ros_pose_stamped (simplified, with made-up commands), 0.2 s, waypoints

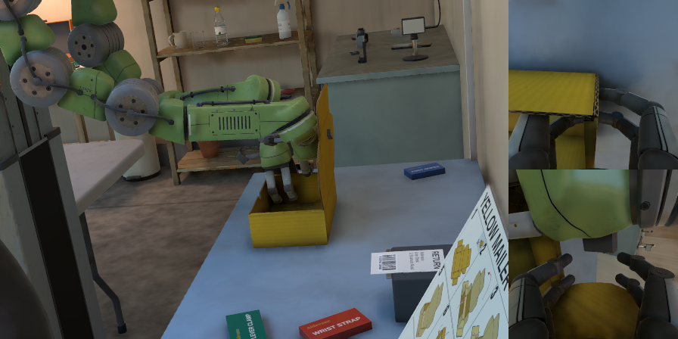R 542 145 115, 3 84 -53, -5 54 84, 64, tips 19 -37 144, 18 43 145, -18 43 145, -18 -38 146. L 468 119 10, 14 -5 -99, -1 100 -5, 6, tips 19 12 128, 18 -10 129, -18 -10 129, -18 11 128. Base. Camera 766 -1411 594, -22 93 -30, 97 19 -13
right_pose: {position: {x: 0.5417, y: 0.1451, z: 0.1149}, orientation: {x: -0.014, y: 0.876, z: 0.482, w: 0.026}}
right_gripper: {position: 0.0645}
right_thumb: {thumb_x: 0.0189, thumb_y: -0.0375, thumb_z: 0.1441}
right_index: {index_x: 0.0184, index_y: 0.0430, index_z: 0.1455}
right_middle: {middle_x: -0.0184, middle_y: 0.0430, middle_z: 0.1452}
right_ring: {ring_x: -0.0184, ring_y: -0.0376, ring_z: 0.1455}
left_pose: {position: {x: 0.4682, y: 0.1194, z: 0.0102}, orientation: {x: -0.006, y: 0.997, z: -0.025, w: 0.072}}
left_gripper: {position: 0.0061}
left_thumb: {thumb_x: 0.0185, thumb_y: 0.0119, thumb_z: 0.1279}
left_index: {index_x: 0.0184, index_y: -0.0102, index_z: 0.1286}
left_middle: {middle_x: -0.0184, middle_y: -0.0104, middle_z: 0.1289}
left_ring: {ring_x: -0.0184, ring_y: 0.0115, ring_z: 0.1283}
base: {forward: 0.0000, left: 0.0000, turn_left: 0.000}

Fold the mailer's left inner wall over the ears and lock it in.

right_pose: {position: {x: 0.5392, y: 0.1436, z: 0.0948}, orientation: {x: -0.016, y: 0.874, z: 0.485, w: 0.021}}
right_gripper: {position: 0.0979}
right_thumb: {thumb_x: 0.0167, thumb_y: -0.0706, thumb_z: 0.1423}
right_index: {index_x: 0.0184, index_y: 0.0427, index_z: 0.1450}
right_middle: {middle_x: -0.0184, middle_y: 0.0427, middle_z: 0.1446}
right_ring: {ring_x: -0.0184, ring_y: -0.0759, ring_z: 0.1398}
left_pose: {position: {x: 0.4695, y: 0.1205, z: 0.0090}, orientation: {x: -0.006, y: 0.997, z: -0.025, w: 0.070}}
left_gripper: {position: 0.0037}
left_thumb: {thumb_x: 0.0185, thumb_y: 0.0100, thumb_z: 0.1269}
left_index: {index_x: 0.0184, index_y: -0.0093, index_z: 0.1281}
left_middle: {middle_x: -0.0184, middle_y: -0.0085, middle_z: 0.1284}
left_ring: {ring_x: -0.0184, ring_y: 0.0099, ring_z: 0.1279}
base: {forward: 0.0002, left: 0.0001, turn_left: 0.001}
